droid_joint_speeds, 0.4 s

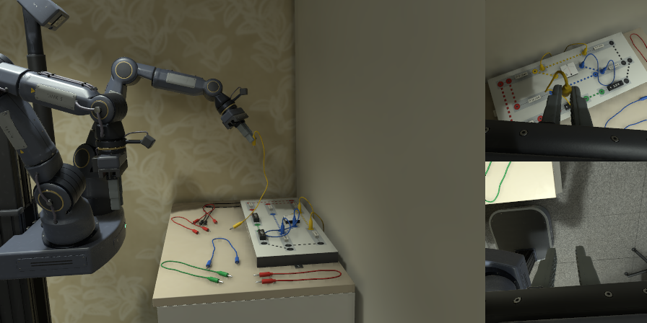R joints 11 -18 -13 115 -23 75 -18, 247 -391 1066, 0 0 -100, 0 -100 0, 25. L joints -29 27 -29 81 15 41 -36, 627 145 1122, 57 -29 -77, -46 -89 0, 11. Torso joints 511. Base. Camera 463 -1474 1371, 8 98 -20, 100 -9 -3

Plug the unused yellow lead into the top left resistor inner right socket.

[0.00, 0.00, 0.00, 0.00, 0.00, 0.00, 0.00, 0.77, 0.51, 0.56, 0.27, -0.55, 0.26, 0.00, -0.32, 1.00, 0.000, 0.000, 0.000, 0.000]
